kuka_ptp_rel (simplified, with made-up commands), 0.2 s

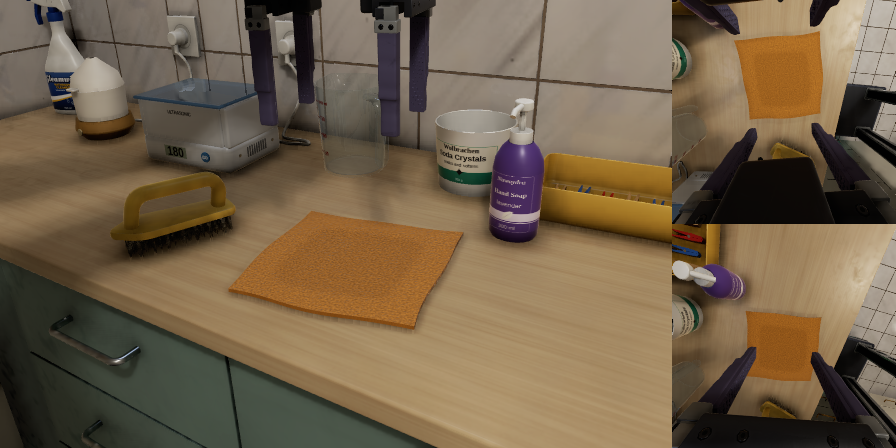R joints 13 74 88 0 -90 -113, 598 -295 193, 0 0 -100, -99 -17 0, 80. L joints -32 95 124 0 -90 -48, 575 -160 193, 0 0 -100, -98 -18 0, 80. Torso joints 822. Camera 49 -584 368, 74 51 -44, 55 -83 -4

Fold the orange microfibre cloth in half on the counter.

L: PTP_REL {A1 0.06, A2 0.2, A3 0.1, A4 0.04, A5 0.01, A6 -0.05}
SET_torso({t1 -19.8})
